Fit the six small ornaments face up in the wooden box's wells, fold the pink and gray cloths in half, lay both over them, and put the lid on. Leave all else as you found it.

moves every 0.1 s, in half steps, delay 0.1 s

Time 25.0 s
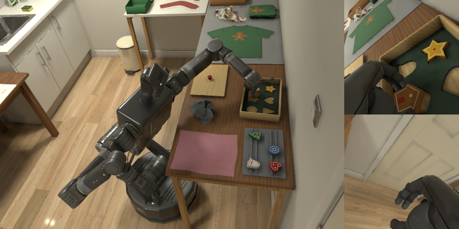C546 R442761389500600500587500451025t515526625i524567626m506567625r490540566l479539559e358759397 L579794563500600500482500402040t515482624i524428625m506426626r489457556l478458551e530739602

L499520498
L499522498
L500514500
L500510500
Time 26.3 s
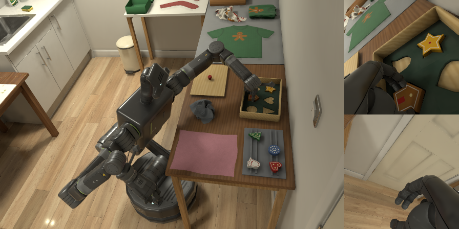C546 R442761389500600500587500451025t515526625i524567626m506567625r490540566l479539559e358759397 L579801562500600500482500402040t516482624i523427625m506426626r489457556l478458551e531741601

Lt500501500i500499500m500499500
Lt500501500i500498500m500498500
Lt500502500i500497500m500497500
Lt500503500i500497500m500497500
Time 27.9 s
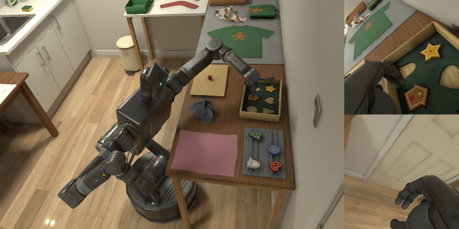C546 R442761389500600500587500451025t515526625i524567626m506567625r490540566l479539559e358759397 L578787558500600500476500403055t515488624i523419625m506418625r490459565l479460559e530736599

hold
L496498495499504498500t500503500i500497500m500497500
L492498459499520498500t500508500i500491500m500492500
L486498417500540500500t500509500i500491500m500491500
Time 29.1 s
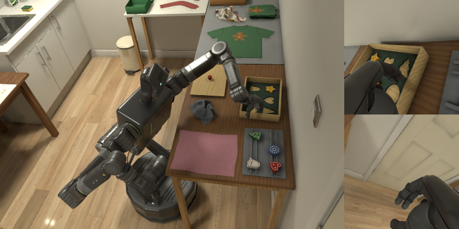C546 R442761389500600500587500451025t515526625i524567626m506567625r490540566l479539559e358759397 L570787514500600500416500446074t515498624i523409625m506409625r490460566l478461560e536728579

L481498393499554498500e508494441
L481498393498554499500e506496444
L480498391498554501500e506500442
L482496393498554501500e504502444
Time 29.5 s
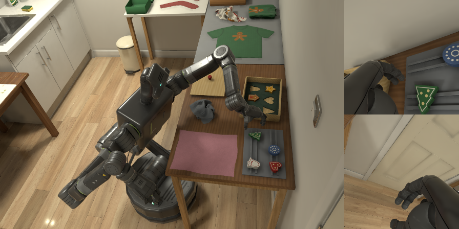C546 R442761389500600500587500451025t515526625i524567626m506567625r490540566l479539559e358759397 L566787491500600500402500481074t515498624i523409625m506409625r490460566l478461560e537726566

L482498393498554501500e502502443
L481496393498554499500
L481498393498554499500
L481498393498554501500
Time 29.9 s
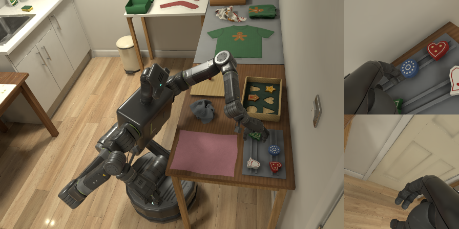C546 R442761389500600500587500451025t515526625i524567626m506567625r490540566l479539559e358759397 L562787469500600500402500519074t515498624i523409625m506409625r490460566l478461560e538727554

L485500400500552500500
L486504410498550501500e500520450
L491518442498532499500e500518465
L496528472e500514479
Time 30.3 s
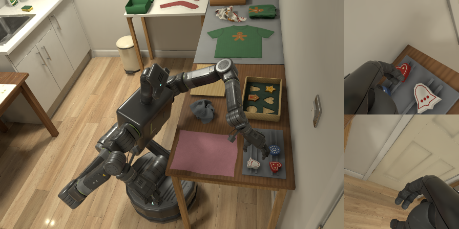C546 R442761389500600500587500451025t515526625i524567626m506567625r490540566l479539559e358759397 L559789448500600500415500553074t515498624i523409625m506409625r490460566l478461560e538731541

L500524494e503514489
L501508502
hold
hold
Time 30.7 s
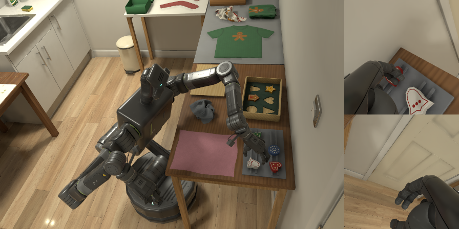C546 R442761389500600500587500451025t515526625i524567626m506567625r490540566l479539559e358759397 L559792447500600500416500554074t515498624i523409625m506409625r490460566l478461560e538733540

hold
hold
hold
L501498504
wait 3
L499510502501500502500
L499520502
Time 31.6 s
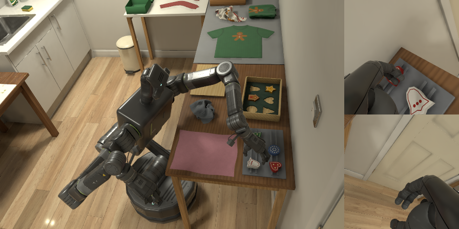C546 R442761389500600500587500451025t515526625i524567626m506567625r490540566l479539559e358759397 L559792447500600500416501554074t515498624i523409625m506409625r490460566l478461560e538733540

L499526502
L499522502
L499522502
L499520502
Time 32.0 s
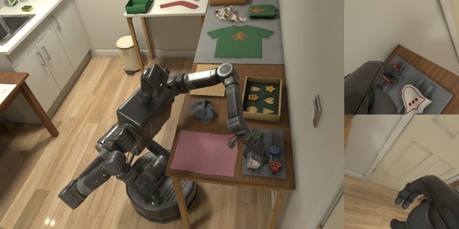C546 R442761389500600500587500451025t515526625i524567626m506567625r490540566l479539559e358759397 L559797447500600500416500554074t515498624i523409625m506409625r490460566l478461560e539736539

L499512502
hold
L501498502
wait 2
Lt500495500i500505500m500505500
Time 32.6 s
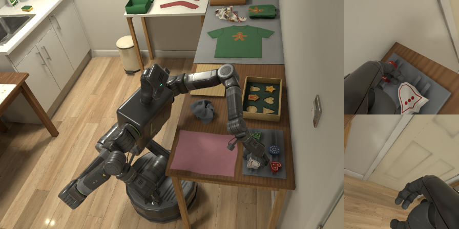C546 R442761389500600500587500451025t515526625i524567626m506567625r490540566l479539559e358759397 L559800447500600500416500554074t515498624i523409625m506409625r490460566l478461560e539737539

hold
Lt500495500i500505500m500505500
Lt500495500i500505500m500505500
Li500505500m500505500
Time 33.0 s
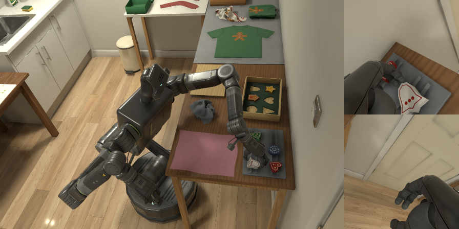C546 R442761389500600500587500451025t515526625i524567626m506567625r490540566l479539559e358759397 L559800447500600500416500554062t515492624i523415625m506415625r490460566l478461560e539737539

Lt500496500i500505500m500505500
Lt500496500i500505500m500505500
Lt500496500i500505500m500505500
Lt500501500i501500500m500505500
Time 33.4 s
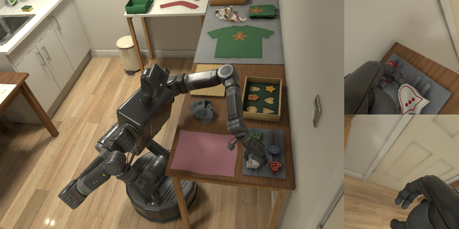C546 R442761389500600500587500451025t515526625i524567626m506567625r490540566l479539559e358759397 L559800447500600500416500554054t515489624i524420625m506420625r490460566l478461560e539737539

Li500499500m500505500
Lm500505500
Lm500505500
Lm500505500
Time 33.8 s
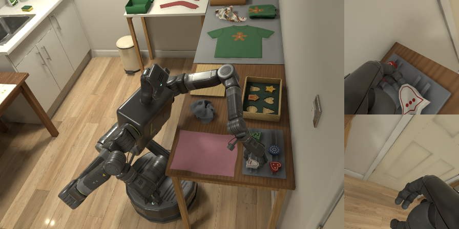C546 R442761389500600500587500451025t515526625i524567626m506567625r490540566l479539559e358759397 L559800447500600500416500554053t515490624i524419625m506426625r490460566l478461560e539737539

Lt500493500i500503500m500501500
Lt500487499i500505500m500502499r500500498l501499498
Lt501484498i499508499m500503498r500500497
L499486502t501487499i499509499l501499497
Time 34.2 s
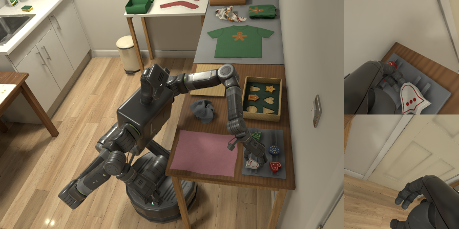C546 R442761389500600500587500451025t515526625i524567626m506567625r490540566l479539559e358759397 L559800447500600500416500554044t515484624i524421626m506429625r490460565l479461559e539737539

L499462502t501489498i500508499m500507499r500500497e494482500
L503440516t500492499i500507500m500507500r500500497l501500498e493468517
L504442528t499502501i501502501m500500502r500500504l500501503
L503470524t499502502i500502501m500501502
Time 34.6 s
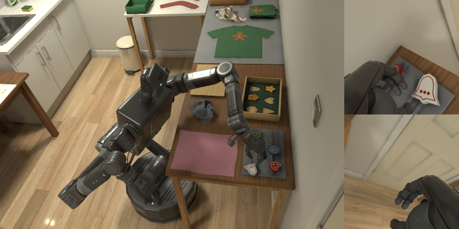C546 R442761389500600500587500451025t515526625i524567626m506567625r490540566l479539559e358759397 L559791449500600500416500554021t516470623i523432625m506436624r490460562l479460556e538732542

Lt499501501i500503500m500502501r500500504
Lt500498501i500505500m500504500
Lt500496500i500505500m500505500
Lt500496500i500504500m500505500
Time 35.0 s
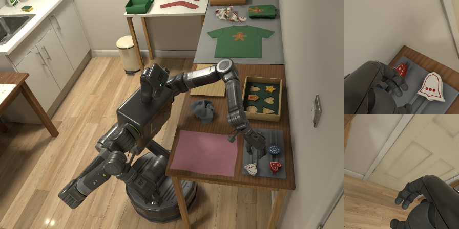C546 R442761389500600500587500451025t515526625i524567626m506567625r490540566l479539559e358759397 L560790450500600500416500554020t515472624i524435625m506438625r490460566l479461560e538732543

Lt500496500i500505500m500505500
Lt500496500i500505500m500505500
Lt500496500i500505500m500505500
Lt500496500i500505500m500505500
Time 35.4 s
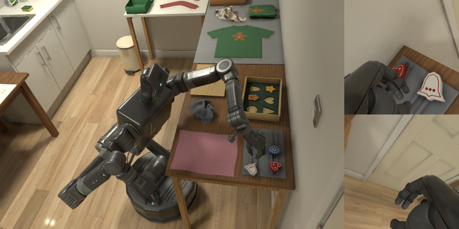C546 R442761389500600500587500451025t515526625i524567626m506567625r490540566l479539559e358759397 L559790450500600500416500554008t515466624i524442626m506446625r490460566l479461560e538732543

Lt500496500i500505500m500504500
Lt499496500i500506500
L498498501500496500500t499504500i500494500m500490500
L496500495500486500500t500510500i500486500m500484500
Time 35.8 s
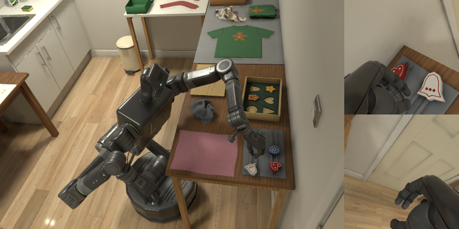C546 R442761389500600500587500451025t515526625i524567626m506567625r490540566l479539559e358759397 L559790450500600500415500553001t515463624i524446626m506447625r490460566l479461560e538732543

L494500487500472500500t500516500i500482500m500480500
L490502480500460500500t500518500i500482500m500482500
L486502475499452498500t500517500i500483500m500483500
L486504473499446498500e469494424
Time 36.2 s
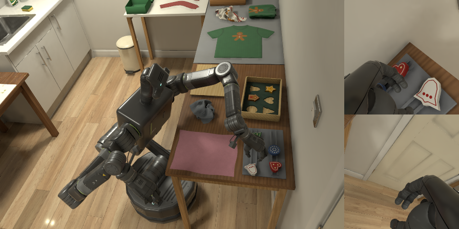C546 R442761389500600500587500451025t515526625i524567626m506567625r490540566l479539559e358759397 L558791447499600500406499534039t515480624i524426626m506426625r490460566l479461560e537731537

L488504472499446498500
L488502474500446500500
L487502479500452500500t500501500
L491502484500464500500
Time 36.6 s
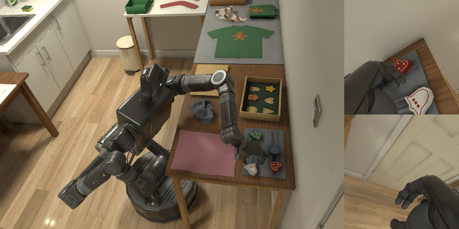C546 R442761389500600500587500451025t515526625i524567626m506567625r490540566l479539559e358759397 L555792441500600500400500494056t515489624i524417626m506417625r490460566l479461560e529732518

L493500490500476500500
L497498497500488500500
hold
hold
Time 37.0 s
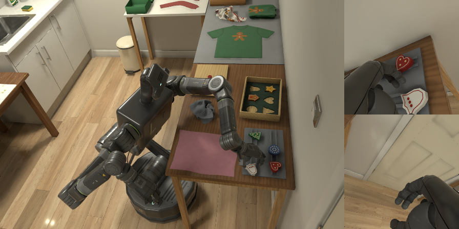C546 R442761389500600500587500451025t515526625i524567626m506567625r490540566l479539559e358759397 L554792439500600500402500483057t515489624i524417626m506417625r490460566l479461560e526733514

L501510504
L501520502
L501526502
L501522502
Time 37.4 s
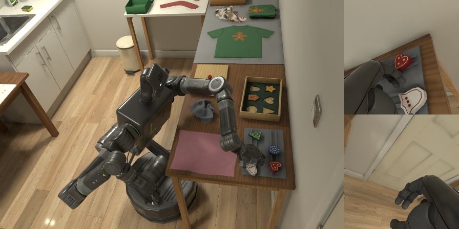C546 R442761389500600500587500451025t515526625i524567626m506567625r490540566l479539559e358759397 L555795439500600500401500483057t515489624i524417626m506417625r490460566l479461560e527735514

L499522504e498504494
L499520504e498504492
L499512502e499506498
hold
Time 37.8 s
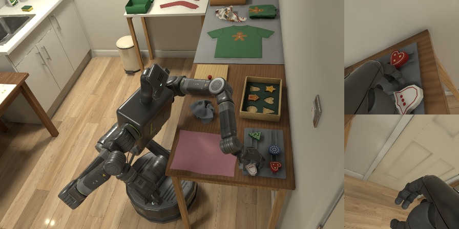C546 R442761389500600500587500451025t515526625i524567626m506567625r490540566l479539559e358759397 L555800439500600500401500483057t515489624i524417626m506417625r490460566l479461560e527736513

hold
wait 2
Lt500495500i500504500m500505500
hold
Lt500495500i500504500m500505500
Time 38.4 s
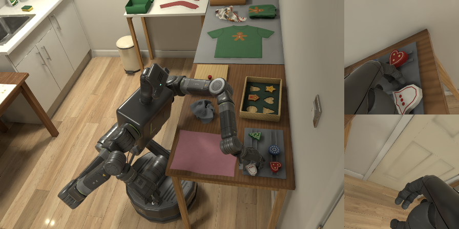C546 R442761389500600500587500451025t515526625i524567626m506567625r490540566l479539559e358759397 L555800439500600500401500483053t515487624i524419626m506420625r490460566l479461560e527737513

Lt500496500i500505500m500505500
Lt500496500i500505500m500505500
Lt500496500i500506500m500505500
Lt500496500i500506500m500505500
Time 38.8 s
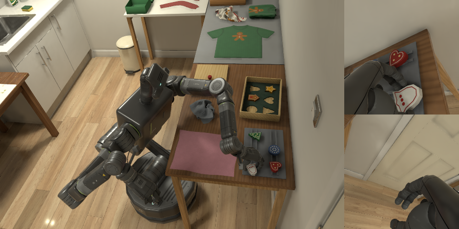C546 R442761389500600500587500451025t515526625i524567626m506567625r490540566l479539559e358759397 L555800439500600500401500483043t515482624i524424626m506425625r490460566l479461560e527737513

Lt500496500i500506500m500505500
Lt500499500i500502500m500501500
Lt500493499i500503499m500502499r500500499l500500499
Lt501487497i499505498m500504498r500500497l501500497
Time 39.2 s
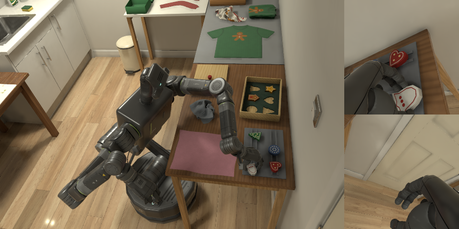C546 R442761389500600500587500451025t515526625i524567626m506567625r490540566l479539559e358759397 L555800439500600500401500483038t515482625i524429626m506429626r490460566l479461560e527737513

Lt501484497i499507498m500507498
L499484502m500507498r500500497l501499497
L499460502i499509498m500508497r500500497l501500497
L503440516499496498500l500500498
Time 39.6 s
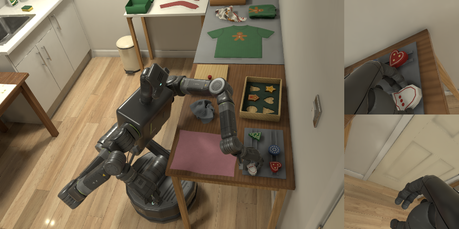C546 R442761389500600500587500451025t515526625i524567626m506567625r490540566l479539559e358759397 L555799439500600500401500483036t515479624i524429625m506428625r490460563l479461557e527736513

L509434543499490498500m500508498r500500497l500500498
Re500502500 L514446575500484500500e517460557
L520470603500480500500t502485497i499507499m500507498r500499497l500499498e528468579
L525492618501476502500e531476589
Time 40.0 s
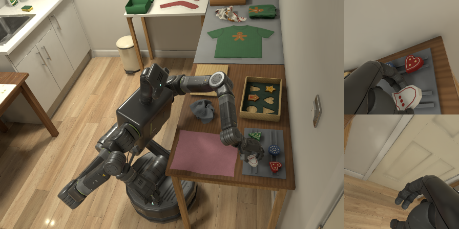C546 R442761389500600500587500451025t515526625i524567626m506567625r490540566l479539559e358759397 L556788446501600500403501477036t515480624i524430625m506429625r490460560l479461554e528730520

L525498620501476502500
L523496620500476500500r500499498l500499499
L522498621500476500500
L523498620500474500500e514492588
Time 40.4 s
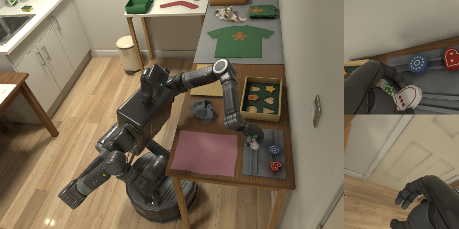C546 R442761389500600500587500451025t515526625i524567626m506567625r490540566l479539559e358759397 L561787470501600500408500462036t515480624i523429626m507429625r490459557l478459552e535726539

L525498620501474502500r499498499l500499499
L523498618501476502500
L523500620502476501500
L523500620502476499500e498508590
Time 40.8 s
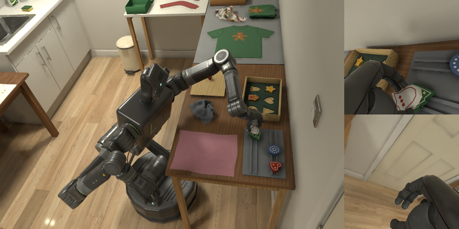C546 R442761389500600500587500451025t515526625i524567626m506567625r490540566l479539559e358759397 L567787496500600499417500444036t515480624i523429626m507429625r490457556l478458551e537726563

L523498620500474500500e491508590
L523498620500474500500e488512591
L525498620500476500500e486518586
L525498620502476499500
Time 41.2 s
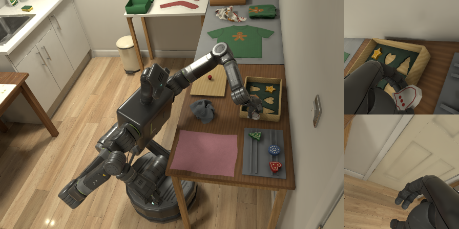C546 R442761389500600500587500451025t515526625i524567626m506567625r490540566l479539559e358759397 L571787517500600499426500432036t515480624i523429626m507429625r490457556l478458551e536727577

L523498618502476499500
L523498620502474499500
L523498620500476500500e472532575
L523498618500476500500e469534572
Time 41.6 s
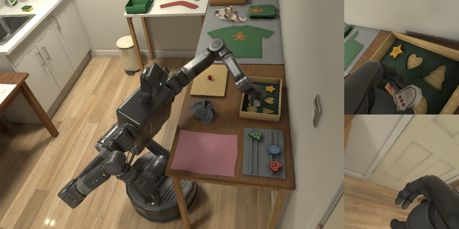C546 R442761389500600500587500451025t515526625i524567626m506567625r490540566l479539559e358759397 L577787544500600500441500419036t515480624i523429626m507429625r490457556l478458551e531735598

L523498618500476500500e471542565
L523498618502474499500e474554560
L523498618502474499500e474550552
L520504609502478499500e476550545
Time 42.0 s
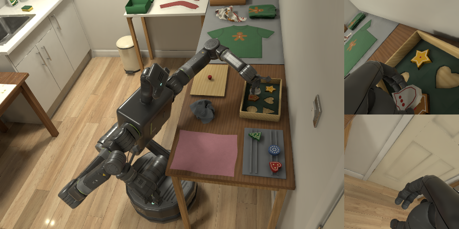C546 R442761389500600500587500451025t515526625i524567626m506567625r490540566l479539559e358759397 L582787565500600499453499412036t515480624i523429626m507429625r490457556l478458551e526742608

L516510587500482500500
L510522560500488500500
L504534528502494499500
L500532508
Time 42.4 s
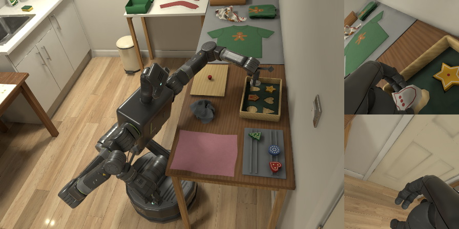C546 R442761390500600500587500451025t515526625i524567626m506567625r490540566l479539559e358759397 L585791584500600499466499406036t515480624i523429626m507429625r490457556l478458551e522751616

L500518500
hold
L498498499
hold
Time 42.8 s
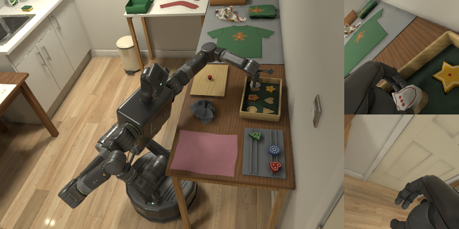C546 R442761389500600500587500451025t515526625i524567626m506567625r490540566l479539559e358759397 L586794584500600500466500406036t515480624i523429626m507429625r490457556l478458551e522751616

L498500501
L499508498500506500500
L499518498500510500500
L498520499500508500500
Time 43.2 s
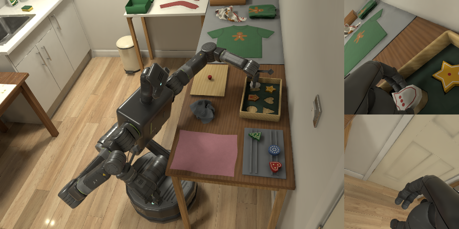C546 R442761389500600500587500451025t515526625i524567626m506567625r490540566l479539559e358759397 L586795584500600500465500406036t515480624i523429626m507429625r490457556l478458551e522752616

L498514501
L498510501
L498510501
L498510501
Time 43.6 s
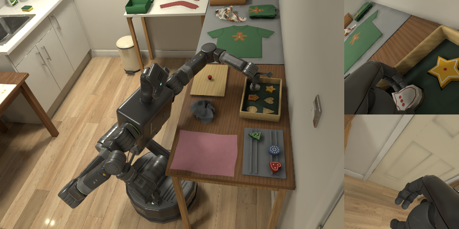C546 R442761389500600500587500451025t515526625i524567626m506567625r490540566l479539559e358759397 L586799583500600500461500408036t515480624i523429626m507429625r490457556l478458551e521753617

L498508501
L500504500
hold
hold
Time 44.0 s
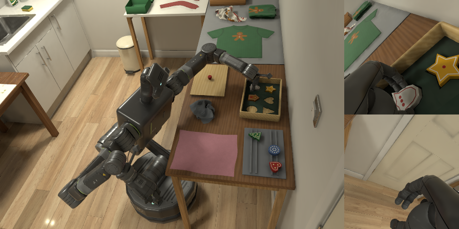C546 R442761389500600500587500451025t515526625i524567626m506567625r490540566l479539559e358759397 L586801583500600500461500408036t515480624i523429626m507429625r490457556l478458551e521753617

hold
hold
hold
L498496499
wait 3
Lt500492499i500504499m499503499
Lt500499500i500501500m500501500
Lt500501500i500499500m500499500
Lt500502500i500498500m500498500
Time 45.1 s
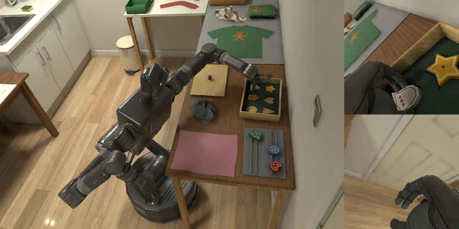C546 R442761390500600500587500451025t515526625i524567626m506567625r490540566l479539559e358759397 L586801583500600500461500408038t515481625i524428626m506428625r490457556l478458551e521753617

Lt500502500i500498500m500498500
Lt500503500i500497500m500497500
Lt500505500i500493500m500494500r500502504l501502502
L498498501t500503500i500494500r500501504l500501503
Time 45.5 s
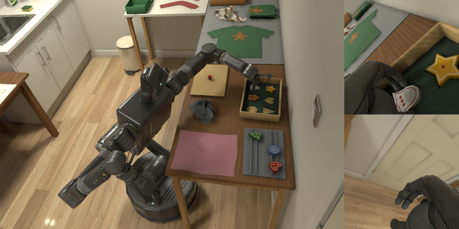C546 R442761389500600500587500451025t515526625i524567626m506567625r490540566l479539559e358759397 L586801583500600500461500408043t515484625i524425626m506425625r490457556l478458551e521753617

Lr500502507l501502506
Ll500500504
L498486501r500500503l500500502
L498464501r500500502l500500502
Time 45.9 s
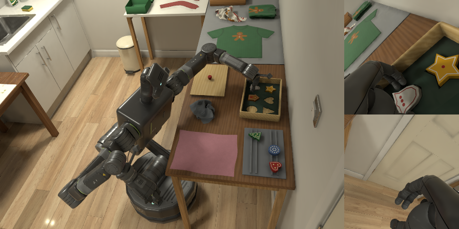C546 R442761389500600500587500451025t515526625i524567626m506567625r490540566l479539559e358759397 L586801583500600500461500408050t515486625i524420626m506421625r490459563l478460557e521753617

L497442490500506500500r500500502
L498430473500514500500
L498442471500516500500r500500502l501500501e505472488
L499466482e504482493
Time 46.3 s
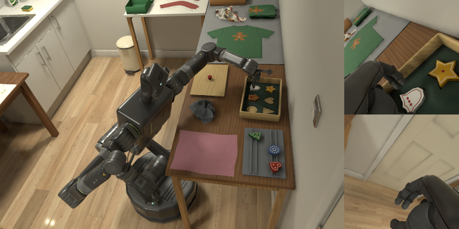C546 R442761390500600500587500451025t515526625i524567626m506567625r490540566l479539559e358759397 L586790580500600500456500410050t515486625i524420626m506421625r490459565l478460558e522751616

hold
Ll500501501
hold
hold
hold
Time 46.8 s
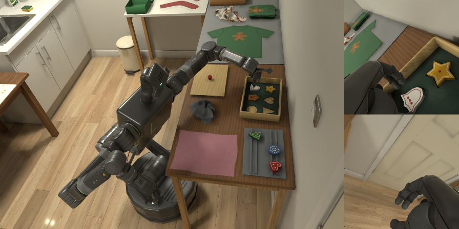C546 R442761389500600500587500451025t515526625i524567626m506567625r490540566l479539559e358759397 L586787579500600500454500411050t515486625i524420626m506421625r490459566l478461560e522749615

L499498456500522500500t500505500i500495500m500494500
L501498412500546500500t500511500i500489500m500489500
L499498385500558500500t500510500
L499498384500558500500e521472466
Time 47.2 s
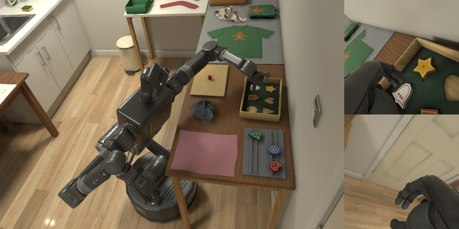C546 R442761389500600500587500451025t515526625i524567626m506567625r490540566l479539559e358759397 L586787565500600500433500425068t515495625i524411626m506411625r490459566l478461560e525746611

L499498385498558501500e521470465
L500496387498558501500e520470463
L500496389498558499500
L500498389499558498500
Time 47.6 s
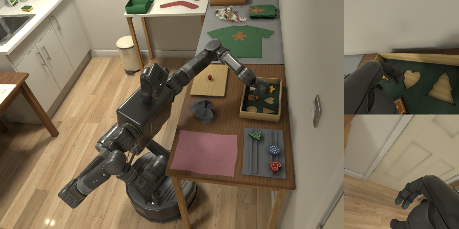C546 R442761389500600500587500451025t515526625i524567626m506567625r490540566l479539559e358759397 L586787544500600500412500453072t515497625i524410626m506410625r490459566l478461560e529742605

L502498387500560500500
L501498385498560501500
L502496387498558499500e521484450
L500496389498558499500e520486448
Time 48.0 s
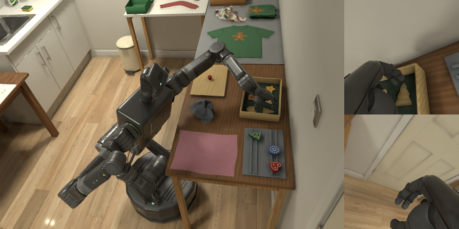C546 R442761389500600500587500451025t515526625i524567626m506567625r490540566l479539559e358759397 L586787521500600501400500493072t515497625i524410626m506410625r490459566l478461560e533738595

L500496389498558501500e522488439
L502498389498558501500e522496439
L502498387498558499500e521496431
L502498389499558498500
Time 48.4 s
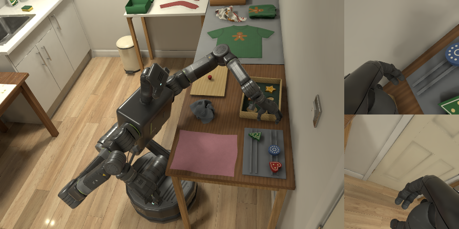C546 R442761389500600500587500451025t515526625i524567626m506567625r490540566l479539559e358759397 L586787498499600501405499533072t515497625i524410626m506410625r490459566l478461560e538736583

L502496389499558498500
L503496391498558499500
L502500395498558501500
L502504408498552501500
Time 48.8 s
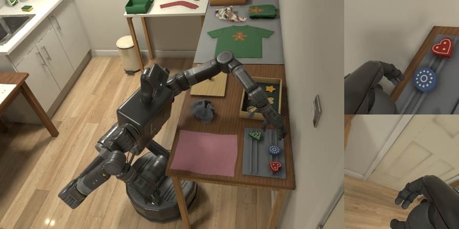C546 R442761389500600500587500451025t515526625i524567626m506567625r490540566l479539559e358759397 L586787473500600501430499571072t515497625i524410626m506410625r490459566l478461560e542739564

L503518439498534499500
L502528470498514499500e505516469
L500522494
hold
